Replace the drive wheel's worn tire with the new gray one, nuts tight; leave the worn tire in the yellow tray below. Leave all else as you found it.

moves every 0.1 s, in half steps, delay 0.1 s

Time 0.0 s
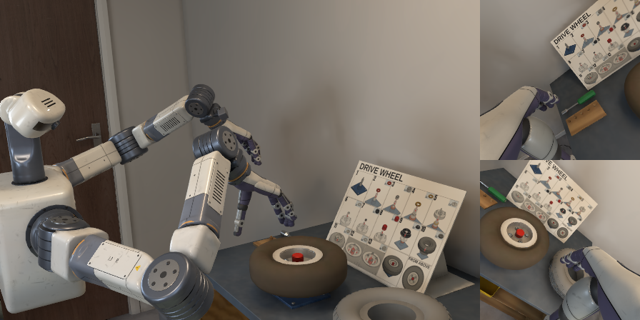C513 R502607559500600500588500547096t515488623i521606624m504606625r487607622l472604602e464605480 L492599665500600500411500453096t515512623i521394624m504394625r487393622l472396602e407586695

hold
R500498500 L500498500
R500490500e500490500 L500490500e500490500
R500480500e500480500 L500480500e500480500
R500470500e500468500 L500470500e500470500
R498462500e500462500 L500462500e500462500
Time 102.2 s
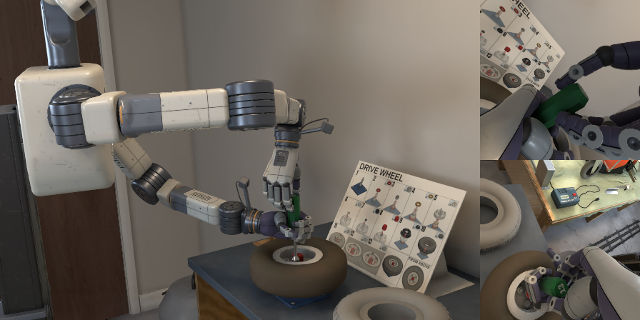C513 R523609601516594530455534417025t515527624i521568626m504565625r488562622l473563609e500537536 L531623589547503412412494453010t509492623i520468583m505467582r491470579l482468571e426612673

R500500502500500498500
hold
R500500500500500500500
hold
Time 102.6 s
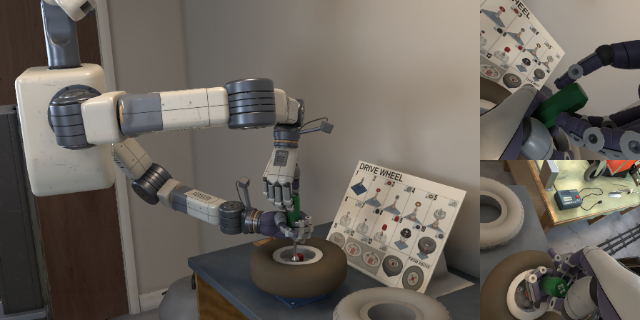C513 R523609602516594530455534417025t515527624i521568626m504565625r488562622l473563609e500537536 L531623589547503412412494453010t509492623i520468583m505467582r491470579l482468571e426612673

hold
R500500500500502500500t501510498i500492498m500498499
R500500500500508500500t500502500i500499500m500499500
R500500502500528498500t500498500i500502500m500502500r500502500l500502500
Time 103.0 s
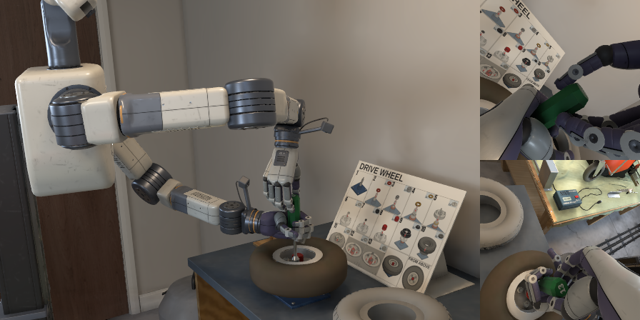C513 R523609602516594529453533418026t515526624i521569626m504565625r488562622l473563609e500537536 L531623589547503412412494453010t509492623i520468583m505467582r491470579l482468571e426612673

R498500501500552498500t500496500i500504500m500504500r500504500l500504500
R497502503500582500500t500494500i500506500m500508500r500511500l500511500e500506500
R497500503502604500500r500511500l500511500
R497500505500618500500i500501500
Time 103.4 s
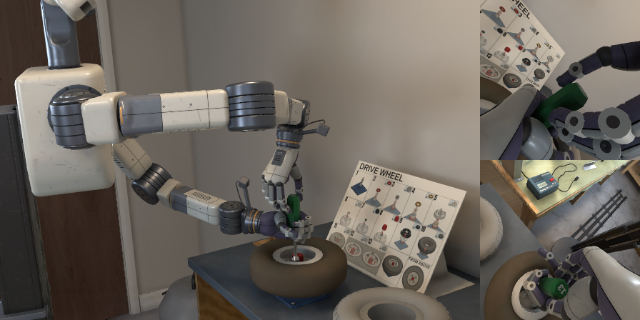C513 R523609602529594517419534451038t515521625i521575626m504573625r488572622l472573609e500539536 L531623589547503412412494453010t509492623i520468583m505467582r491470579l482468571e426612673

R499500506500620500500t500499500e497506479
R499500506500620500500
R501498504500620500500e497496470
R500500506500620500500
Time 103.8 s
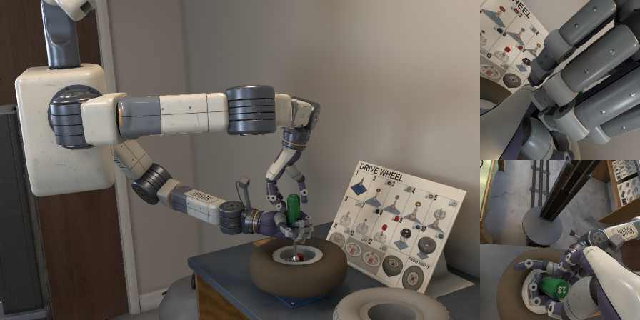C513 R523609602532594490410534527039t515520625i521574626m504574625r488575622l472576609e499540532 L531623589547503412412494453010t509492623i520468583m505467582r491470579l482468571e426612673

R503500505500620500500e494486466
R503500505500620500500
R505500503500620500500
R505500503500620500500e493474471
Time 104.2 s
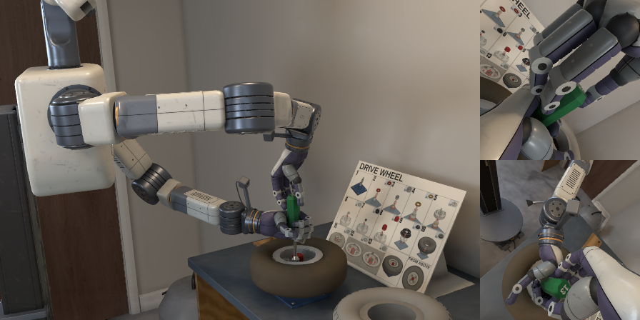C513 R523609602514594469460535585039t515519625i521574626m504574625r488575622l472576609e498537525 L531623589547503412412494453010t509492623i520468583m505467582r491470579l482468571e426612673

R506500500500620500500
R506498500500620498500
R506500500500618500500e494462492
R504500499500616500500
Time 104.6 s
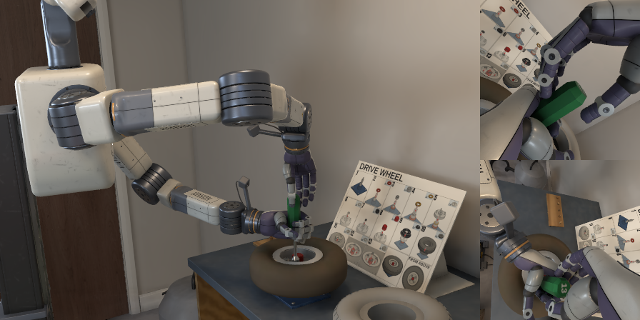C513 R524609602487594468535535587039t515519625i521574626m504574625r488575622l472576609e497530522 L531623589547503412412494453010t509492623i520468583m505467582r491470579l482468571e426612673

R504500499500614500500
R503500497500616500500e498470514
R503500495500618500500
R503500495500620500500e501478527
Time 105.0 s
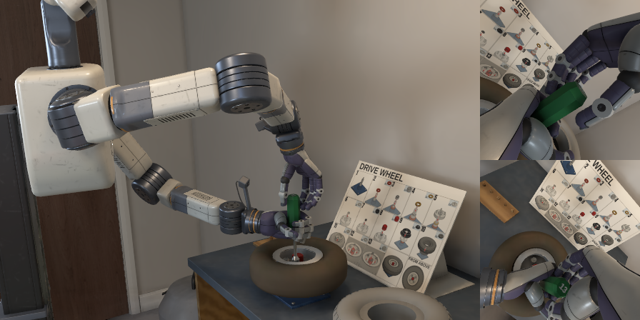C513 R524609602468594487587535535039t515519625i521574626m504574625r488575622l472576609e497524524 L531623589547503412412494453010t509492623i520468583m505467582r491470579l482468571e426612673

R501500496500620500500
R501500494498622500500e503486538
R499500496498622500500
R497500495498622500500
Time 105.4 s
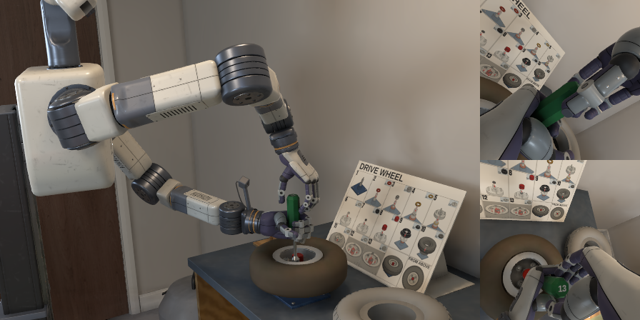C513 R524609602469594515584535459039t515519625i521574626m504574625r488575622l472576609e497522531 L531623589547503412412494453010t509492623i520468583m505467582r491470579l482468571e426612673

R495500495500620500500e503500536
R495500497500620500500
R495500497500618500500
R496500499500584500500
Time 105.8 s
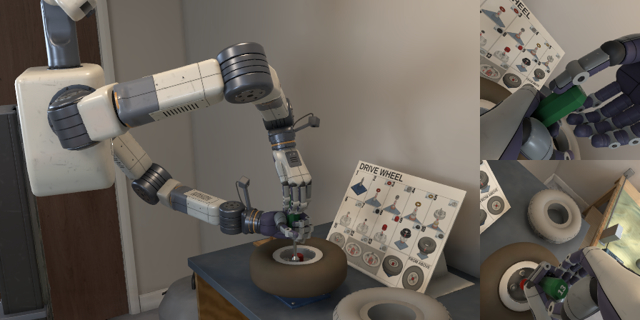C513 R523609602490594533525535410039t515519625i521574626m504574625r488575622l472576609e498523537 L531623589547503412412494453010t509492623i520468583m505467582r491470579l482468571e426612673

hold
R500500500500508500500
hold
hold
R500500500500494500500t500506500i500493499m500495500r500494500l500494500
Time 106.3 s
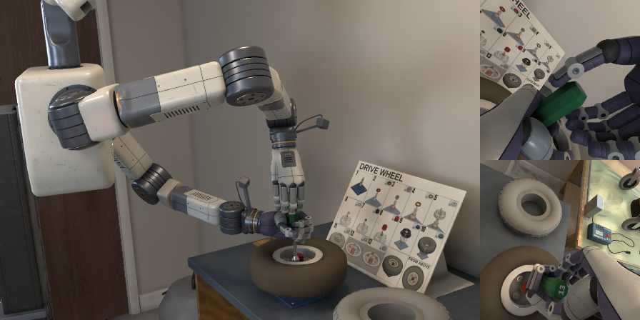C513 R523609602496594534510534407039t515519625i521574626m504574625r488575622l472576609e498524538 L531623589547503412412494453010t509492623i520468583m505467582r491470579l482468571e426612673

R502500500500488500500
R502500500500472500500t500506500i500494500m500495500r500494500l500495500e498490500
R504500501500450500500t500500499i500501500m500495500r500495500l500496500
R503500503500420500500t501509498i500496499m500498499r500496500l500496500
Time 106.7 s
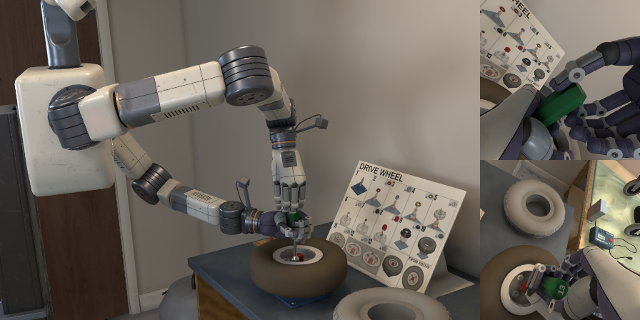C513 R524609602491594533523534409030t515524625i521569626m504568625r488568622l472570609e498523537 L531623589547503412412494453010t509492623i520468583m505467582r491470579l482468571e426612673

R503500503500396500500t502526492i499486496m501495498e497494472
R505500503500384500500t504540483i499477492m501492496
R503500505500382500500t505541480i499474491m501489496e496498466
R500500506500380500500t505540481i499473490m500487495r500498500l500498500
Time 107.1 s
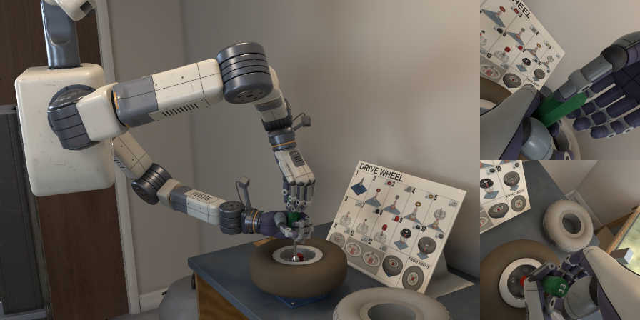C513 R524609602472594519577534446024t515529624i521570625m504568625r488565622l472567609e497522532 L531623589547503412412494453010t509492623i520468583m505467582r491470579l482468571e426612673

R500500508502380500500t505537483i499474491e497508464
R498500508501378502500t504532486i499478493m500488496e497512464
R497500505501380502500t504528489i498480494m501491497e498516468
R495502505501384502500t503523491i498483495m501492497
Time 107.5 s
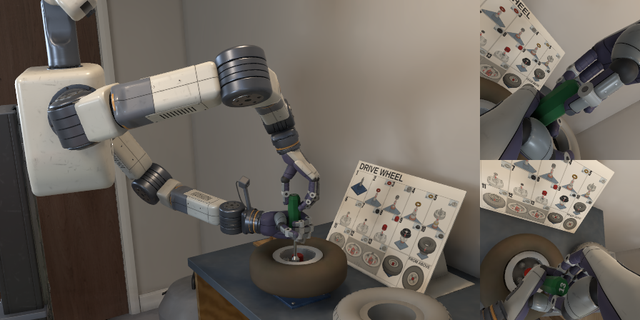C513 R524609602467594491592534522024t515530624i523570625m503567625r488563622l472565609e497524525 L531623589547503412412494453010t509492623i520468583m505467582r491470579l482468571e426612673

R495502503501386502500t502519494i498485496m501494498
R493502504500384502500t502517494i499486496e502528490
R493502502500386502500t501516495i499485496
R493502502500382502500i499484496m501495498
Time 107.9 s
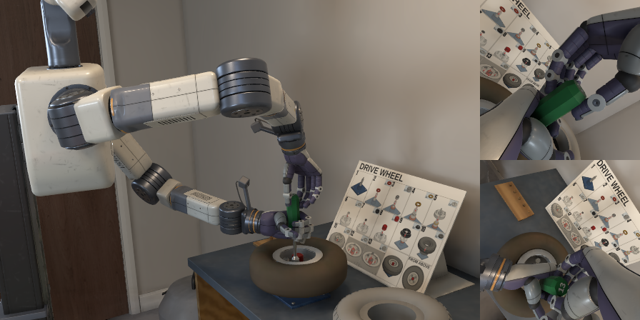C513 R524609602483594471548534581024t516529624i522570625m503566624r488563622l472565609e497529522 L531623589547503412412494453010t509492623i520468583m505467582r491470579l482468571e426612673

R494500499500380502500t501519494i499483496e505536505
R495500497500380500500
R495500497500380500500t501515495i498486496m501496499
R495500497500378500500t501515496e507522531
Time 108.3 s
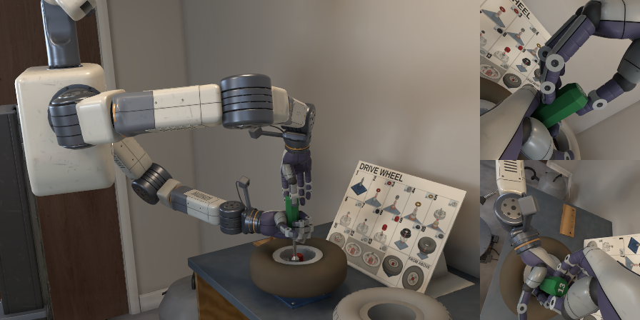C513 R523609602510594468474534590024t515528624i522569626m503566624r488563622l472565609e498537524 L531623589547503412412494453010t509492623i520468583m505467582r491470579l482468571e426612673

R495500495498378500500
R497500495498380500500t502518495
R498500493498378500500t502517495e505508536
R500500494500380500500
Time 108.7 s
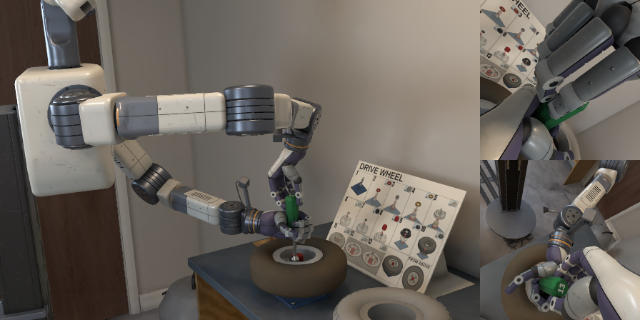C513 R523609602531594486415534541025t515528624i521569625m503566624r488563622l472565609e499540531 L531623589547503412412494453010t509492623i520468583m505467582r491470579l482468571e426612673

R501500494500380500500e503494530
R501500494500380500500
R503500495498380500500e501488521
R505500495500380500500t501518495
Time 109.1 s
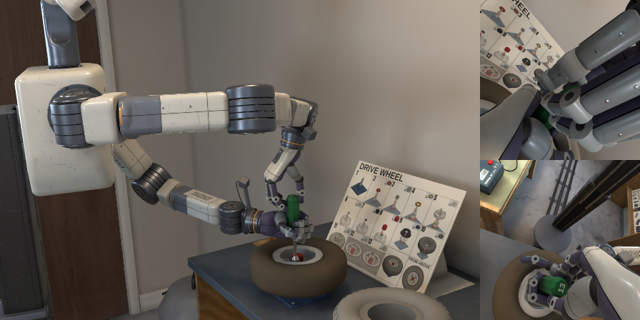C513 R523609602531594514413534464025t515528624i521569625m503566624r488563622l472565609e500539535 L531623589547503412412494453010t509492623i520468583m505467582r491470579l482468571e426612673

R505500497500384500500e500484508
R502500499500418500500
R500500500500464498500
hold
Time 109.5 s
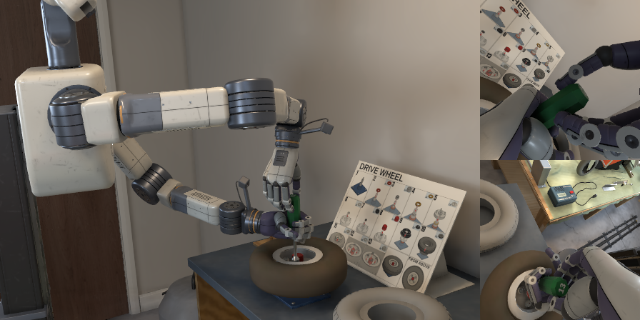C513 R523609602516594530454534418024t515528624i521569625m503566625r488563622l472565609e500537536 L531623589547503412412494453010t509492623i520468583m505467582r491470579l482468571e426612673

R502500500500500500500
R502500500500500500500t502517495
hold
Rt501510497i500492498m501498499
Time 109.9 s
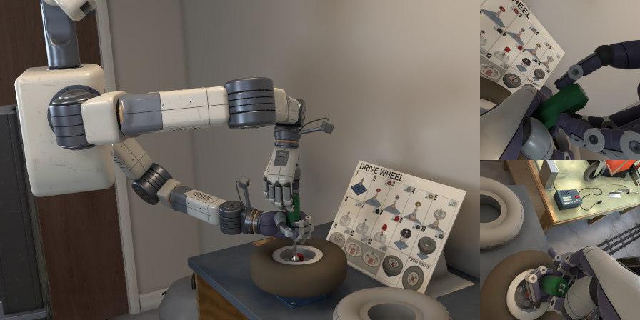C513 R523609602516594530455534417025t515528624i521569625m503566625r488563622l472565609e500537536 L531623589547503412412494453010t509492623i520468583m505467582r491470579l482468571e426612674

R500500500500502500500t500502500i500499500m500499500
R500500500500512500500t500498500i500502500m500502500r500502500l500502500
R498500501500534500500t500496500i499503500m500504500r500504500l500504500
R498502501500562500500t500493500i500505500m500507500r500510500l500510500
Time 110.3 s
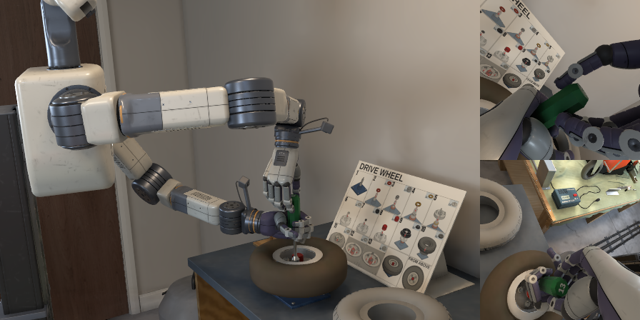C513 R523609602519594528447534422029t515525624i521572626m504568625r488565622l472567609e500537536 L531623589547503412412494453010t509492623i520468583m505467582r491470579l482468571e426612673

R497502503500592500500i500505500r500510500l500510500e500510498
R497500505500610498500i500501500
R497498505500618500500e498506483
R497500505500620500500i500498500
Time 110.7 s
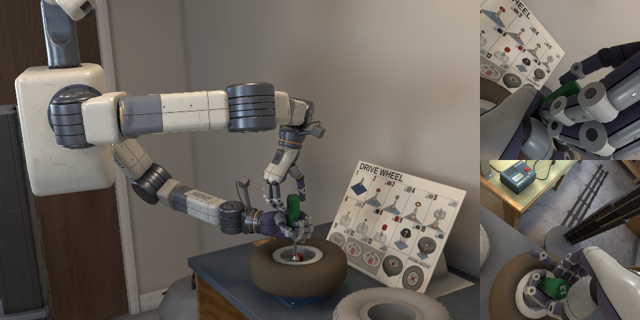C513 R523609602533594509409534476039t515520624i521575626m503573625r488574622l472576609e500539535 L531623589547503412412494453010t509492623i520468583m505467582r491470579l482468571e426612673

R501500504500620500500e497500472
R501500504500620500500
R503498505500620500500e496492468
R503500505500620500500
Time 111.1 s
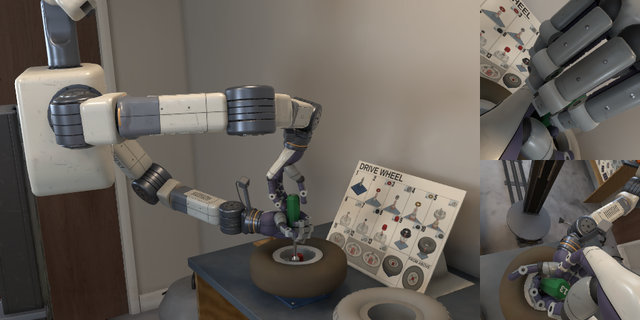C513 R523609602529594481421534551039t515519624i521574626m503573625r488575622l472576609e499539530 L531623589547503412412494453010t509492623i520468583m505467582r491470579l482468571e426612673

R503500505500622500500e495482470
R503500503500620500500
R506498501500620500500e494468476
R506500501500620500500
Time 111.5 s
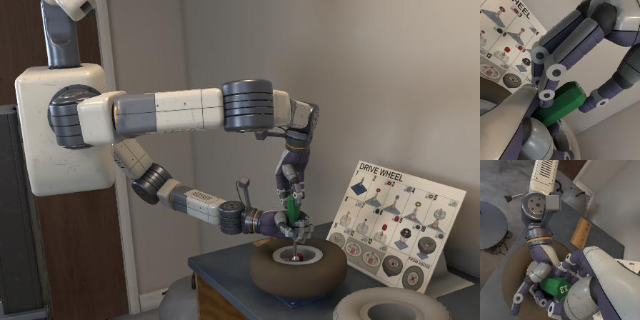C513 R523609602505594466485535593039t515519624i521574626m503573625r488575622l472576609e498535524 L531623589547504412412494453010t509492623i520468583m505467582r491470579l482468571e426612673

R506500500500618498500
R504500499500616498500e494464492
R504500499500616500500
R505500497500616500500e497466512
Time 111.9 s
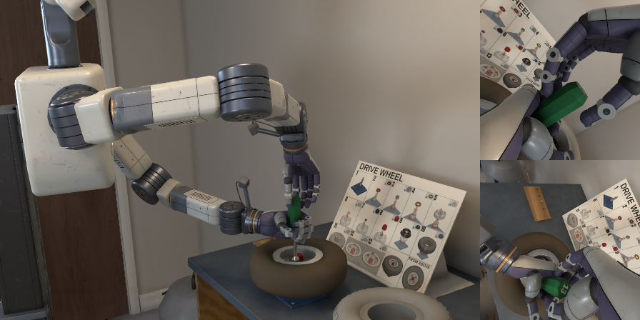C513 R524609602479594472557535574039t515519624i521574626m503573625r488575622l472576609e497528522 L531623589547503412412494453010t509492623i520468583m505467582r491470579l482468571e426612673

R503500497500618500500
R503498495500620500500e500474525
R501500494500620500500
R501500494500622500500e502482533
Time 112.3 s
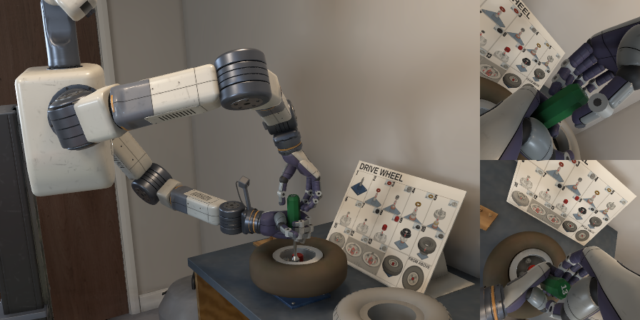C513 R524609602465594497593535509039t515519624i521574626m503573625r488575622l472576609e497523526 L531623589547503412412494453010t509492623i520468583m505467582r491470579l482468571e426612673

R499500496500620500500
R499498496500610500500
R499500498498570500500e502496525
R500500500498528500500
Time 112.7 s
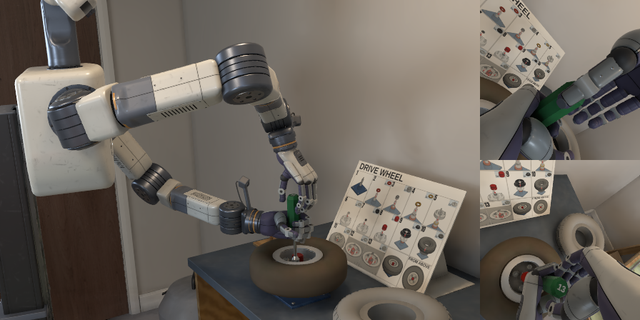C513 R523609602472594520577535446039t515519624i521574626m503573625r488575622l472576609e497522532 L531623589547503412412494453010t509492623i520468583m505467582r491470579l482468571e426612673

hold
hold
hold
R500502500500496500500t500505500i500494500m501496501r500494500l500494500
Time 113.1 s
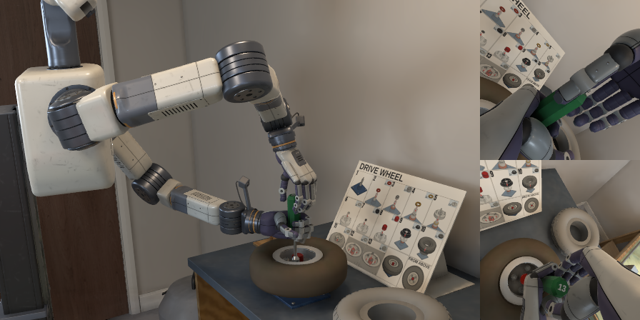C513 R524609602472594520575534444039t515519624i521574626m503573625r488575622l472576609e497521533 L531623589547503412412494453010t509492623i520468583m505467582r491470579l482468571e426612673

R500502500500488500500
R500500500500472500500i500494500m500495500r500494500l500494500
R501500502502450500500t500504500i500498500m500494500r500495500l500496500
R501500504502420500500t501508498i500495498m500498499r500495500l500495500e498502477
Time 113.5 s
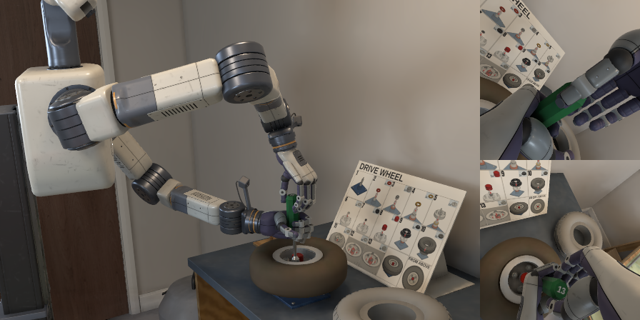C513 R524609602469594515584534459030t515523624i521569626m504567625r488567622l472569609e497522531 L531623589547503412412494453010t509492623i520468583m505467582r491470579l482468571e426612673

R501500504500394500500t502526492i499485496m500495498
R500500506500382500500t504539483i499477492m500492496
R499500506500380500500t505540482i499474491m500490496e498516468
R497500505502382500500i499472490m501487495r500497500l501498500
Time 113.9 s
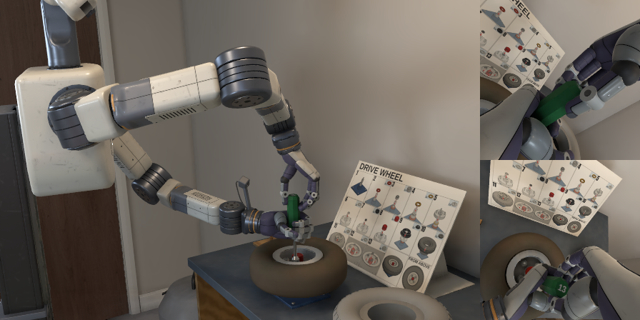C513 R524609602468594489589534530024t515529623i521569626m504567625r488564622l472566609e497524525 L531623589547504412412494453010t509492623i520468583m505467582r491470579l482468571e426612673

R495500505501384502500t504534485i499473491m501488496e501522482
R493500502500386502500t504530488i499477493m501489496l500498500
R491500502500386502500t503524491i499480494m501491497
R492500500500384502500t502518494i498484495m500492497e504536499
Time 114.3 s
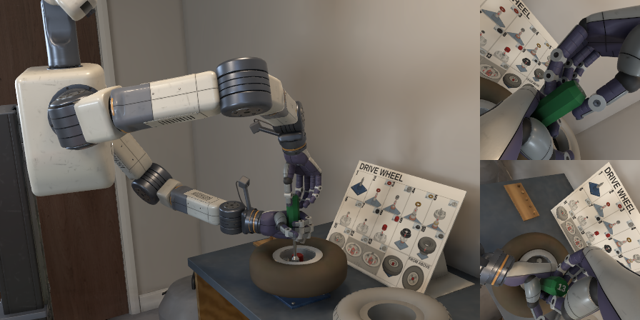C513 R524609602485594469541534585024t515529624i522569626m504567625r488561622l472563609e497529522 L531623589547503412412494453010t509492623i520468583m505467582r491470579l482468571e426612673

R492502498500384502500t502515496i498485496m500493498e506532510
R492502498498382501500t502513497i498487497m500494498e507532520
R494500499498382500500t501508498i499490498m501497499e507532522
R495500497500378500500i500489498
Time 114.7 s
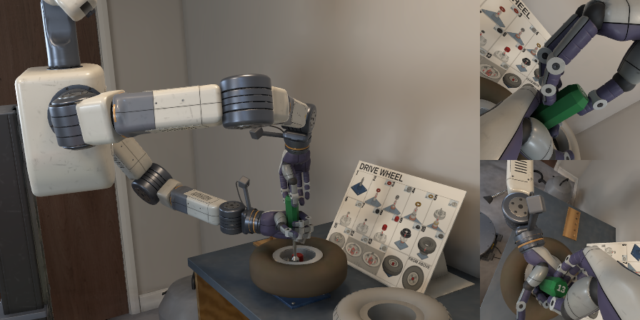C513 R523609602512594468467534588026t515527624i521569626m504566625r488561622l472563609e498536525 L531623589547503412412494453010t509492623i520468583m505467582r491470579l482468571e426612673

R497500495500378500500t501511497e508520535
R497500495500378500500t501514497i499487497m500497499
R497500495500378500500t501517495i499487496m500497499e505504536
R497500495500380500500t502518495i499486496m500496499
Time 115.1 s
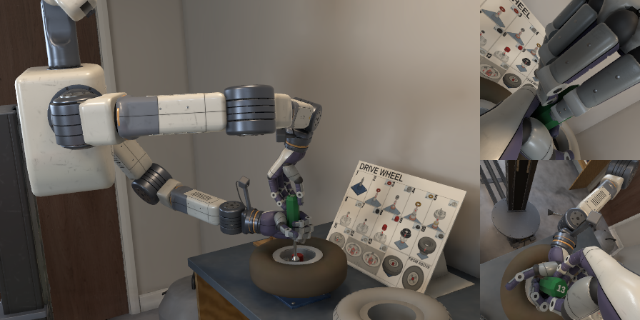C513 R523609602532594488412534534025t514527624i521568626m504566625r488561622l472563609e499539531 L531623589547503412412494453010t509492623i520468583m505467582r491470579l482468571e426612673

R501500494498380500500t503519495i499485496
R503500495498380500500t503521493i499484495m500495498e501492527
R503500495500380500500
R505500495500380500500t503520494
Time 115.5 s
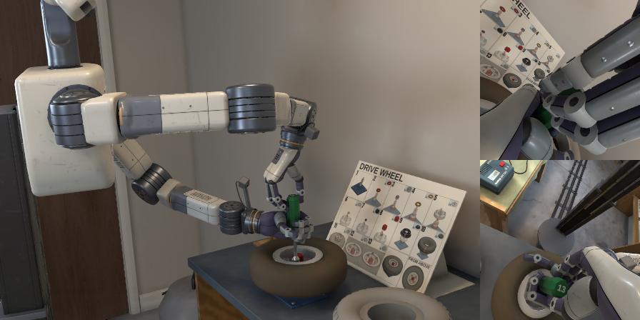C513 R523609602530594515416534457024t514527624i522568626m504566625r488561622l472563609e500539536 L531623589547503412412494453010t509492623i520468583m505467582r491470579l482468571e426612673

R505500495500382500500t503519494e500490502
R502500499500412500500
hold
R500500502500490498500t503517495i498485496m501496499
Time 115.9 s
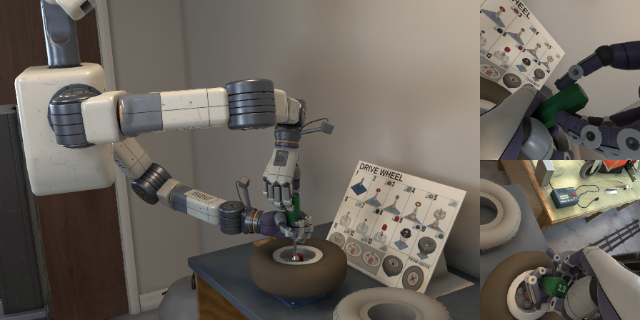C513 R523609602516594530455533417024t514527624i522568626m504565625r488561622l472563609e500537536 L531623589547503412412494453010t509492623i520468583m505467582r491470579l482468571e426612673

L500500500
R502500500
Ri499485496
Rt501513497i499487497m500498499
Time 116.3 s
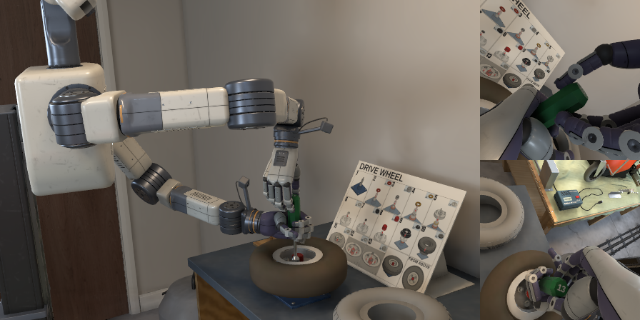C513 R523609602516594530455534417025t515527624i521568626m504565625r488561622l472563609e500537536 L531623589547503412412494453010t509492623i520468583m505467582r491470579l482468571e426612673

Rt501510498i499488497
L504498499500490500500
Ri500489497m501499500 L511494499500474500500
L509494496500474500500
L505496495500484500500
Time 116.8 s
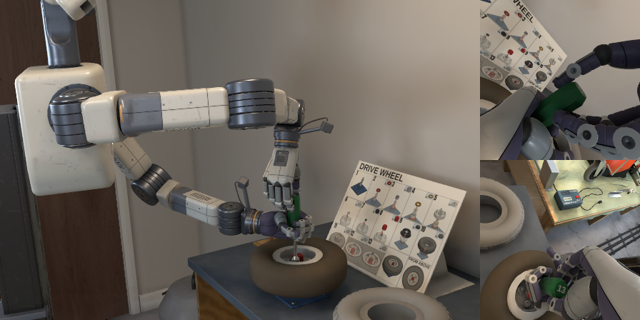C513 R523609602516594529455534417026t515526624i521568626m504565625r488561622l472563609e500537536 L532622589556503417417494444010t509492623i520468583m505467582r491470579l482468571e426613669

Rt502513497i499489497
Rt502514496m500498499
Rt502515496i499487496m500497499 L500500500
Rt502517495i499485496m500496499 Lt503500501i500499494m500500492r501501491l500500493
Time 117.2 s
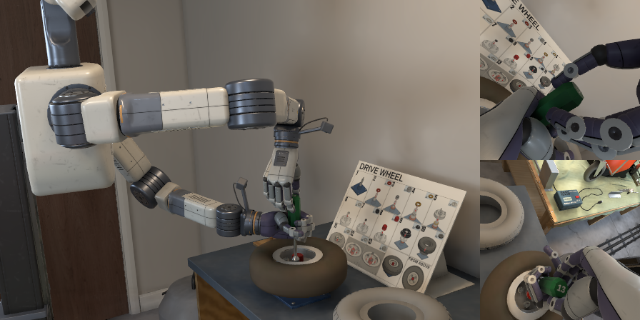C513 R523609602516594529455534417025t515527624i521568626m504566625r488561622l472563609e500537536 L533622589559503419420494441010t509492623i520468583m505467582r491470579l482468571e426613668

Rt502519494i499484495 Lt505501501m500501491r501502489l500501491
Rt502521494i499483495m500495499 Li499499494m500500492r500501490l500500492
Lt503500500i500499494m500498494r500499493l500499494
Rt503520494 Li500498495m500497495r499497495l499498496
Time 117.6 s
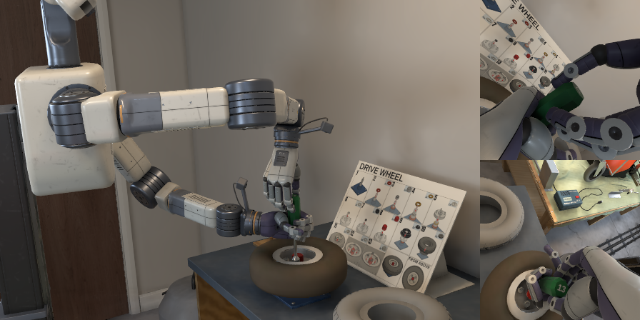C513 R523609601516594529455534417025t515527624i521568626m504566625r488561622l472563609e500537536 L533622589559503419419494441011t514493624i519467576m505467573r491471568l481468561e426613668

Rt503519494i499484495 Lt501500500i500498495m500497495r499497496l499497496
Rt503517495i499486496m501496498 Li500497496m501497495r499496496l499497497
R500500500502500500500t503516496 Li500497495m501497494l499497497
Rt502513497i499487497m500497499 Lr500496496
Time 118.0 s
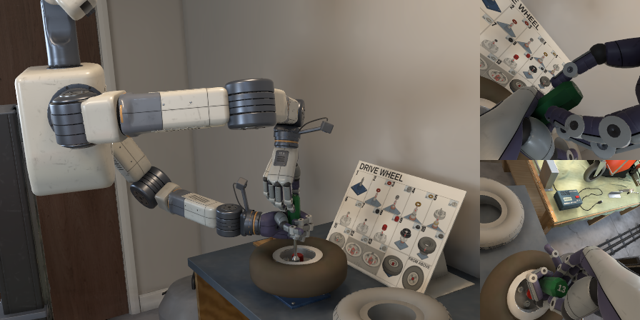C513 R523609602516594530455534417025t514527624i521568626m504566625r488561622l472563609e500537536 L533622589559503419419494441013t515493624i519465572m506465570r491468564l480464556e426613668

Rt503516496i499486496 Li501498495m500497494
Rm500497499 Li501498495r500496496l500499499
Lr500497495
Ri499487496
Rt503515496i499488497
R498500500500528500500t502507499i500494499m500499500
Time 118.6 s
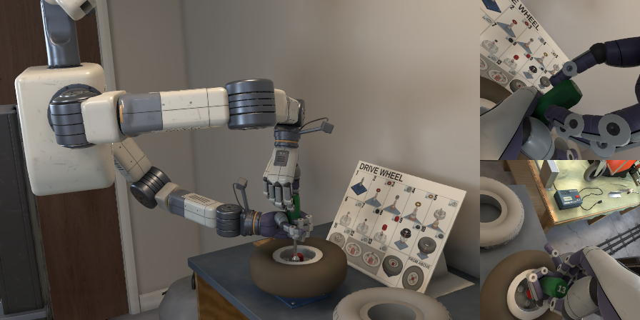C513 R523609602516594530455534417025t514526624i521568626m504565625r488561622l472563609e500537536 L533622589559503419420494441013t515493624i520464570m506465569r490467562l479462554e426613668

R496500501500574500500t500499500i500501500m500501500e500506500
R495486503500608500500t501498500i500503500m500503500r500503500l500503500
R497462505500618500500t502496500i500505500m500505500r500505500l500505500e499486489
R486436497500620500500t503495500i500506500m500507501r500513500l500511500e496470468
